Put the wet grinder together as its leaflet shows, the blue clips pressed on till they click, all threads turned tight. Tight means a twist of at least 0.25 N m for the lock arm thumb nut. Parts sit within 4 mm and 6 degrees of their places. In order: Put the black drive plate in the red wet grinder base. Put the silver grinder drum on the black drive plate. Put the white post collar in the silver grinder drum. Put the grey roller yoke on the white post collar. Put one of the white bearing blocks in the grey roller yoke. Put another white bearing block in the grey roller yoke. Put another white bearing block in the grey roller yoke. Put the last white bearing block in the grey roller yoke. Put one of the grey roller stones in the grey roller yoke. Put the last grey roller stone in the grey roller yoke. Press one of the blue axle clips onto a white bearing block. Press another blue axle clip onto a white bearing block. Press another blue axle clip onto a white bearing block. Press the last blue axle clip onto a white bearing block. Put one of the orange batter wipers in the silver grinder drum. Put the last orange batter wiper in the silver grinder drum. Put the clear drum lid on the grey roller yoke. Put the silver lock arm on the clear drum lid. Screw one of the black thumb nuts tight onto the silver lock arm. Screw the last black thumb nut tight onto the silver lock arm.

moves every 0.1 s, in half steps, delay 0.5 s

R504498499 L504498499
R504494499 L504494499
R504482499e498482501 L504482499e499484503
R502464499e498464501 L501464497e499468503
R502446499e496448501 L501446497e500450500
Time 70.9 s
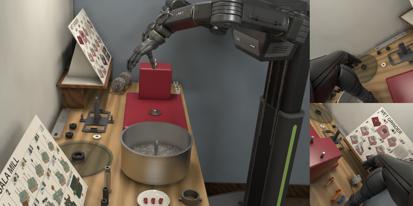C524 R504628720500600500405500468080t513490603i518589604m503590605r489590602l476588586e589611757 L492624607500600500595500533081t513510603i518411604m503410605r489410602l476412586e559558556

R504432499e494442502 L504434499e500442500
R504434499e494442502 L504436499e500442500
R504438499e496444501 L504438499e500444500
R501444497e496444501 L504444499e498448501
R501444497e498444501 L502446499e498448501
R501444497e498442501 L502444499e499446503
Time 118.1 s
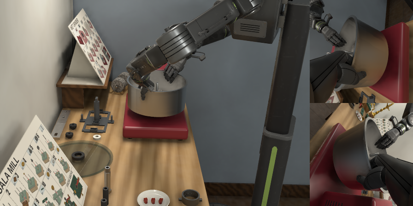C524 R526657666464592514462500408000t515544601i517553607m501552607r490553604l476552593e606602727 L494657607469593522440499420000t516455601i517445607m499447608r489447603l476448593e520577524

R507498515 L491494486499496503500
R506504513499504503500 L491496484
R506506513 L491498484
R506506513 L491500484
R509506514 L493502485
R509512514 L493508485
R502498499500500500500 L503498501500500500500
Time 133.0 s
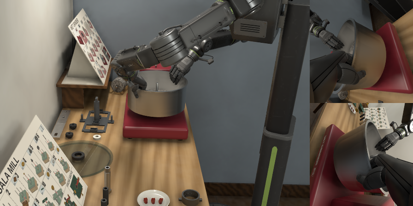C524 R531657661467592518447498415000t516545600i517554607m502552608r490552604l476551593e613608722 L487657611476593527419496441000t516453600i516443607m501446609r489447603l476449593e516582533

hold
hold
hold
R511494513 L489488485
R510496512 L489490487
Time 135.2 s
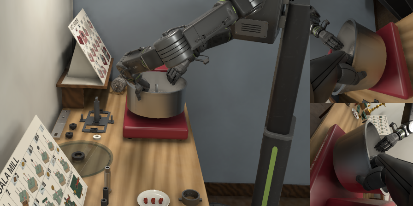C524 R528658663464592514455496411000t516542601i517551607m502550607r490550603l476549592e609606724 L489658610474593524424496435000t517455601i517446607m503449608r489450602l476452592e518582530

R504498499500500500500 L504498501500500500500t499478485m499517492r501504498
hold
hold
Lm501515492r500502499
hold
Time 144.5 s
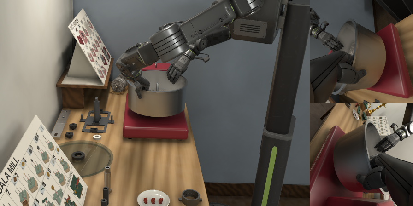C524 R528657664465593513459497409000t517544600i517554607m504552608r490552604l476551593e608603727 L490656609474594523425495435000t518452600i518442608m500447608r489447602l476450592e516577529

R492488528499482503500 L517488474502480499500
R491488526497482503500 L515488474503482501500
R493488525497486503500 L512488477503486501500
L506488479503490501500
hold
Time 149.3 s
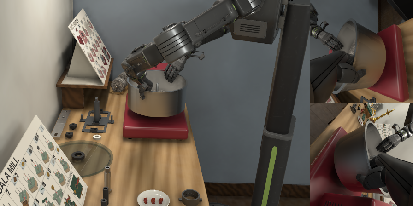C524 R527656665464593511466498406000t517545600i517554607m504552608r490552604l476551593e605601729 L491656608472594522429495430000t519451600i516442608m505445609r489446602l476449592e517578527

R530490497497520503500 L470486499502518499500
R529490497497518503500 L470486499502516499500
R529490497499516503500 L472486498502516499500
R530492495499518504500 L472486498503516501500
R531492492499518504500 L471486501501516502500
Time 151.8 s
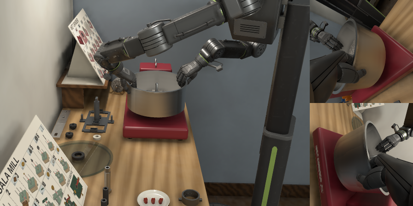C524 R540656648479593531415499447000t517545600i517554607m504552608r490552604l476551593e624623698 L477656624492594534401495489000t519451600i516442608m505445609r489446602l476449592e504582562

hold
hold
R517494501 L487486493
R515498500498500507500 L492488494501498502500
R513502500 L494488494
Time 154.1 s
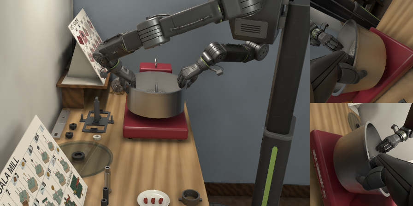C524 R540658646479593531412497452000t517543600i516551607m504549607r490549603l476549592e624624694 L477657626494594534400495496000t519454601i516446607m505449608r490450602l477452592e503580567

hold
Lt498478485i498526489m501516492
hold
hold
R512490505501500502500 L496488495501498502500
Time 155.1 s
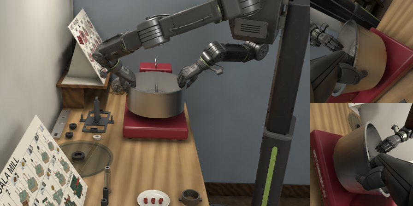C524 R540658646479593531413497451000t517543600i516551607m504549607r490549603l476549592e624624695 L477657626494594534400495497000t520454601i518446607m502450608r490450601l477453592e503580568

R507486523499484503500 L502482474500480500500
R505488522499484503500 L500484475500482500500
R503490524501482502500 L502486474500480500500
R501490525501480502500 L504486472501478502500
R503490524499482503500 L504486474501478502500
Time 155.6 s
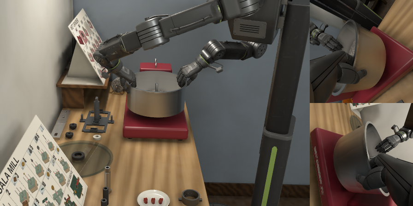C524 R539657650477593529418498443000t517544600i516553607m504551607r490550603l476550592e623621702 L478656624491594534401495487000t519452600i518444607m502448608r490449602l477451592e503579560

R505490522499484503500 L504486474503480501500
R503490522499484503500 L506486473502480499500
R501490523501482504500 L506486473500480500500
R500490525501482502500 L507486475500480500500
R499490523499482503500 L507486475500480500500e508484466
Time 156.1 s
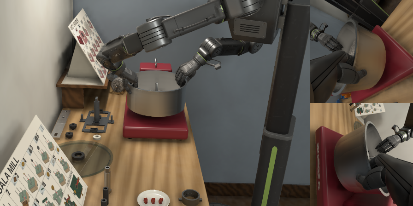C524 R537657654474593526426498433000t517544600i516553607m504551607r490550603l476550592e620617710 L480656620486594532404495474000t519452600i518443608m502448608r490449602l476451592e505578552

R499490523499484503500t500519488i500474489 L509486474502480499500
R501488523499484503500 L507486477501480502500
R499488523499482503500 L509486476501480502500
R495488525499480503500 L511486474501478502500
R495490525499482503500 L511488474500480500500
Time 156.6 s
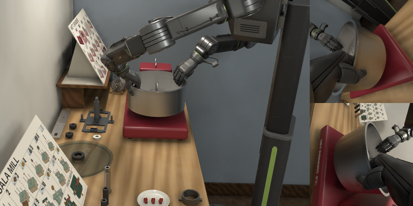C524 R535657657470593522435498424000t517544600i516553607m504551607r490550603l476550592e617613717 L482656616483594530408495462000t519452600i518443608m502448608r490449602l476451592e507577545

R496488522499484504500 L509488476502480499500
R496490522499484503500 L512488477502480499500
R495488523499482503500 L514486477501480502500
R493488525499482503500 L514486477501480502500
R493488523499482503500 L514486477501480502500
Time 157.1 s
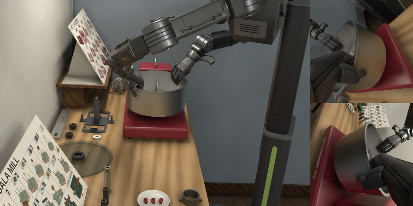C524 R532657660468593518445498416000t517544600i517553607m504551607r490550603l476550592e613608723 L485656613479594527413494451000t519452600i518443608m502448608r490448602l476451592e509575538

R493488523499482503500 L514488479502480499500
R494490521499484503500 L514488479502480499500
R492490521499482503500 L516488478500480500500
R490490522499482503500 L516488478501480502500
R490488522499484503500 L515488481501482502500
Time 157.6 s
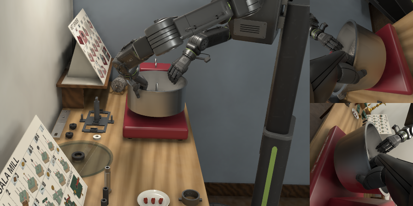C524 R529656663466593514458498410000t517544600i517553607m504551607r490550603l476550592e608604727 L488656610475594524421494439000t519452600i518443608m502448608r490448602l476451592e512574533

R494486521499488504500 L512488484502484499500
L508488485
R504488513499496503500
hold
L498488488501498502500
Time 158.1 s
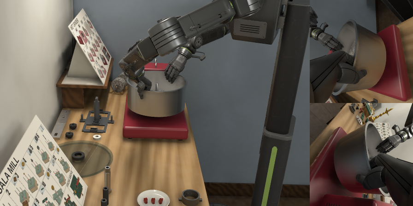C524 R526657666464593509469498405000t517544600i517553607m504551607r490550603l476550592e603599730 L492656608472594521429495430000t519452600i518444608m502448608r490448602l476451592e515573528

hold
hold
hold
R507490510 L496490489
R507492508 L494492487
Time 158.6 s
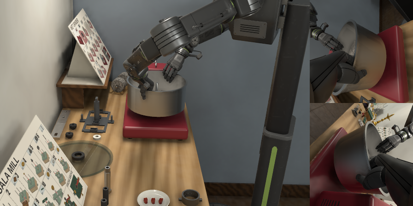C524 R524657667464593508473498404000t517544600i517553607m504551607r490550603l476550592e601598731 L493656607472594520432495427000t519452600i518443608m502448608r490448602l476451592e515572527

hold
R507494508 L495492489
L496492489
R509494510 L496492489
R509494510 L498494488
R509494510 L499494490e498494501
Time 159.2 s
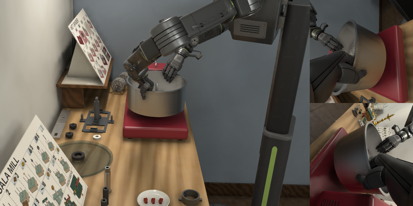C524 R524657666464593508473498404000t517544600i517553607m504551607r490550603l476550592e601598730 L493656607471594520432495427000t519452600i518443608m502448608r490448602l476451592e515573527

R509494510
L497490490
hold
hold
R506496506 L500496492
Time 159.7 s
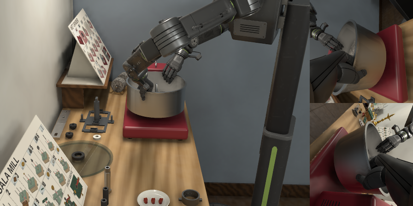C524 R524658666464593508473498404000t517544600i517553607m504551607r490550603l476550592e601599730 L493657607471594520432495427000t519452600i518443608m502448608r490448602l476451592e515573528

R505504503 L501504496
R504512499 L504510499
R501512497t500515491i500480493m500489495r500495498l501497499 L505512503t498485490i499522492m502514494r500503499l501502499
R503504497t500506497i500493498m500496498r500499499l500499500 L505504503t499494497i499507498m501504498r500501500l500501500
Rt500501499i499502500m500502500r500502500l500502500 Lt500499499i500498500m500498500r500499500l500499500
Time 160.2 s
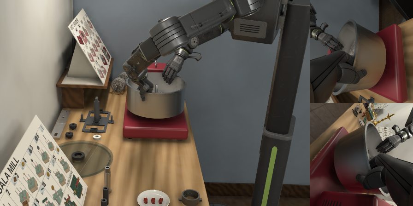C524 R524659666464593508473498404000t517544600i517553607m504551607r490550603l476550592e601599730 L493658607471594520432495427000t519452600i518444608m502448608r490448602l476451592e515573528

Rt499500499i499503500m500503500r500503500l500503500 Lt500500499i499497500m499497500r500497500l500497500
Rt500499499i499503500m500503500r500503500 Lt500500499i500497500m499497500r500496500
Rt500499500i500503500m500503500r500503500l500503500 Lt500501499i500497500m500497500r500496500l500496500
Rt499494501i499504499m500505500r500505500l500506500 Lt498507501i500496499m500496499r500494500l500494500
Rt497483503i500507498m500507499r500508500l500509500 Lt495520503i500495499m501494498r500489500l500492500
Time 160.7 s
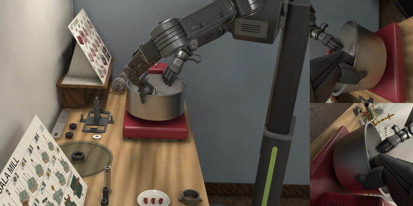C524 R524661666463593507473497404000t518542601i518553607m503550607r490550603l477549592e600600729 L493660608471593520433495426000t519455601i518444607m502448608r490449602l477452592e515574529

Rt496481503i500504498m500504498r500505500l500506500 L503498501t493524503i500499499m501496498r500492500l500493500
Rt496487502i501500499r500502500l500504499 Lt495516502i500502499m501499498r500496500
Li500504499m501501499r500502500
Rt499498501m500499500r500499499 Lr500504500
R500494500t499498501i500499500 L502494499i500502500m501501500r500504500
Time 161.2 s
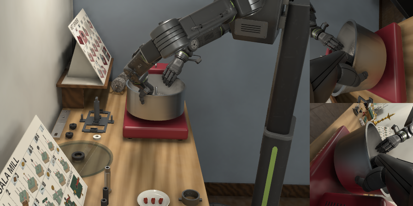C524 R524661666463593507473497404010t517535602i517558606m503557607r490557603l477557592e601600729 L493660608471594520433495426010t518463602i518439606m502442607r490441602l477444592e515574529

R501478502i500499500l500499500 L502480499r500503500
R501458502t499498500 L502460499
R503436501t498498500 L503438501
R503420501t498497500 L503424501
R503418501 L503422501
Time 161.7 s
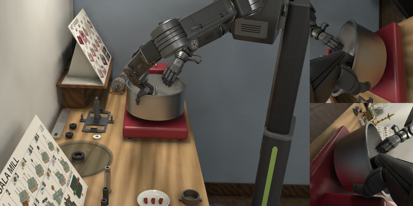C524 R524661666463593507473497404023t514522604i518559605m503558605r490558602l477560591e601600729 L493660608471594520433495426025t513479604i518442605m503442605r490440602l477440592e515574529

R503426501t498497500 L503430501
R503444501 L502446499e501470489
R503460501t500501500 L503462501e500480494
R502476499 L502478499
hold
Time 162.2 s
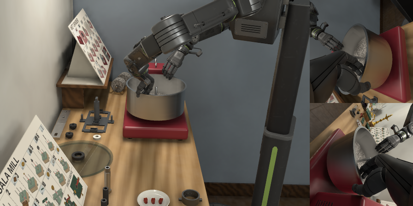C524 R524649666463593507473497404023t513522604i518558605m503558605r490558602l477560591e601596732 L493649608471593520433495426025t513479604i518442606m504442605r490442602l477440592e516569525

hold
hold
hold
Le504512499
L503498501e511526495
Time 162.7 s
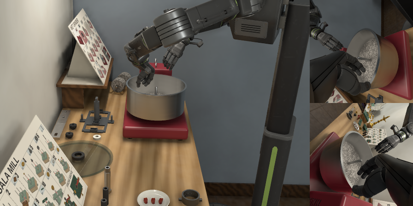C524 R524641666463593507473497404024t512521604i518558605m503558605r490558602l477560591e600593733 L493641608471594520433495426025t513479604i518442606m504442605r490442602l477440592e516565524

Le518540492
Le523550493
Le527552492
Le528558495
Le530560497
Le532564502
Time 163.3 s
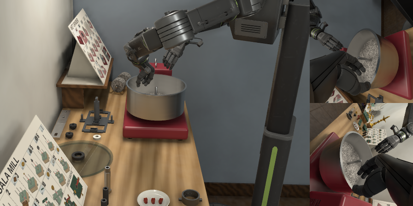C524 R524641666463593507473497404024t512521604i518558605m503558605r490558602l477560591e600593734 L493641608471594520433495426025t513479604i518442606m504442605r490442602l477440592e518568523

Le535566506
Le539572511
Le541576517
Le545582524
Le549588535
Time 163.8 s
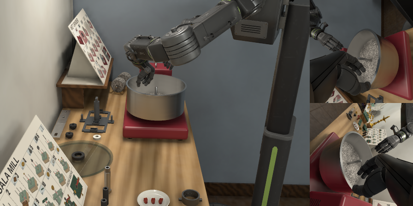C524 R524641666463593507473497404024t512521604i518558605m503558605r490558602l477560591e600593734 L493641608471594520433495426024t513479604i518442606m504442605r490442602l477440592e524580522

Le548584539
hold
hold
hold
hold
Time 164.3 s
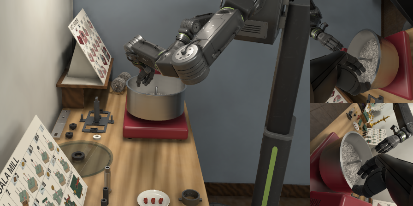C524 R524641666463593507473497404024t512521604i518558605m503558605r490558602l477560591e600593734 L493641608471594521432495426024t513479604i518442606m504442605r490442602l477440592e532595525

hold
Lt500501501i500498500m500501500
Lt500508502i499490502m500509493r500505498l500502500
Lt499519502i497479501m500516480r501518487l503513495
Lt500527499i496474498m501520465r502525469l506526480
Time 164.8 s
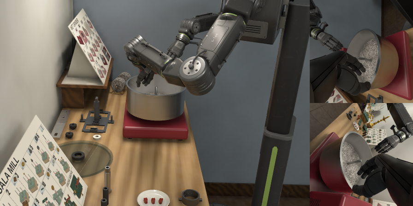C524 R524641666463593507473497404024t512521604i518558605m503558605r490558602l477560591e600593734 L493641608471594520433495426024t513479604i518442606m504442605r490442602l477440592e537602528

Lt500524497i496479496m502511467r502518461l505525465
Lm502504480r501507469l502513466
Lm500500491r500500486
Lr500500497l500499494
Lr500500498l501500498
L502498499500496500500t500491501i500510502m500500499r500499497l500500498
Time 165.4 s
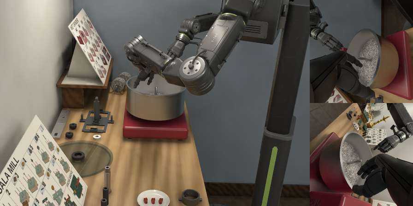C524 R524641666463593507473497404024t512521604i518558605m503558605r490558602l477560591e600593734 L493641608471594520433495426052t513504605i514416605m505463572r491467572l482466572e537602528

L498498501499488496500t500485502i500516502e495494497
L492498502500478494500t500484501i500517501e489484491
L487498504501468489500t500488500i500511500e483474486
L483498505501460489500t500494500i500505500e488480489
L481498506500454487500t500498500i500501500
L481498506500452487500t500495500i500505500
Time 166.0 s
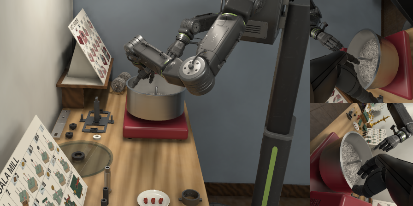C524 R524641666463593507473497404024t512521604i518558605m503558605r490558602l477560591e600593734 L493641608471594519434495425049t513503604i513420605m505463563r492466556l482468551e537602528

L481498506500452485500t501484498i501515498m500500498r500500498l501499498
L479498507500452487500t500499500i499500500m500501500r500501500l501500500
L479498507500452485500r500500501
L479498507500450487500i499492501m500500501r500500501l500500501
L478498505500450487500t500503500
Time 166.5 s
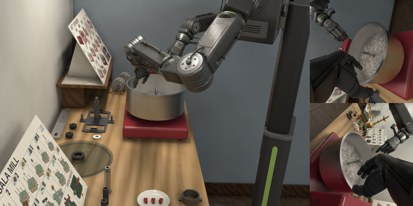C524 R524641666463593507473497404024t512521604i518558605m503558605r490558602l477560591e600593734 L490641609474596512454499411033t513492605i513431605m505463563r492466555l482468550e535599526

L478498505500452487500
L478498505502452487500
L479498507500452487500
L480500504500450487500
L480500504500450485500
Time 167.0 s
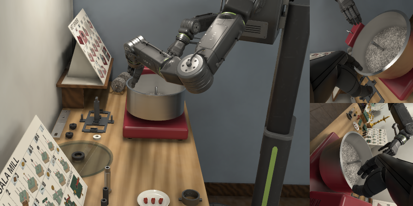C524 R524641666463593507473497404024t512521604i518558605m503558605r490558602l477560591e600593734 L485641610481598504487502401029t513490605i512432605m505464563r492466555l482467550e535601528

L482502503500452485500
L482502502500452487500
L484504501500452487500
L485504498502450487500
L488506495505452490500
